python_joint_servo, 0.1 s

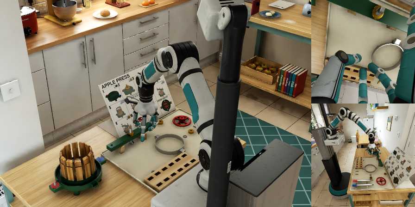R joints 22 47 85 1 48 103, 629 -225 170, 0 1 -100, -58 -82 -1, 22, tips 0 -19 147, 113 -37 129, 11 15 146, -12 15 146, -110 -36 132. Torso joints 864. Base. Camera -493 864 1251, 60 -61 -52, -72 -70 0
arm.servo_j([0.381, 0.813, 1.491, 0.012, 0.836, 1.796])
arm.gripper.move(0.022)
arm.move_thumb(0.000, -0.019, 0.147)
arm.move_index(0.113, -0.037, 0.129)
arm.move_middle(0.011, 0.015, 0.146)
arm.move_ring(-0.012, 0.015, 0.146)
arm.move_little(-0.110, -0.036, 0.132)
torso.move(0.864)
base.move(0.000, 0.000, 0.000)

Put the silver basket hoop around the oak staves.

arm.servo_j([0.476, 0.884, 1.421, 0.000, 0.839, 1.731])
arm.gripper.move(0.023)
arm.move_little(-0.114, -0.037, 0.128)
